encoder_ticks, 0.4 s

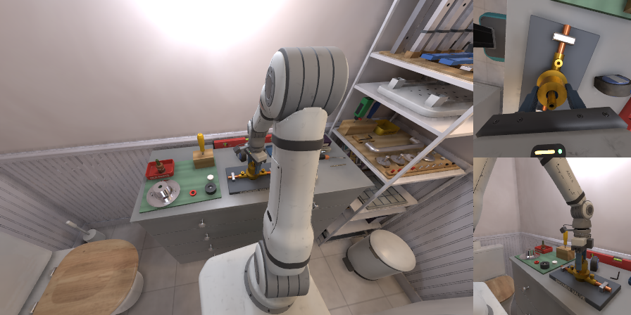R joints 13 18 122 0 40 -115, 472 -93 88, 0 0 -100, 98 22 0, 52. Torso joints 510. Base. Camera 2 127 664, 68 -20 -70, -28 -96 0
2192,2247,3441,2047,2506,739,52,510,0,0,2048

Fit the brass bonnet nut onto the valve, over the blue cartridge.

2196,2248,3441,2052,2505,1343,42,510,0,0,2048
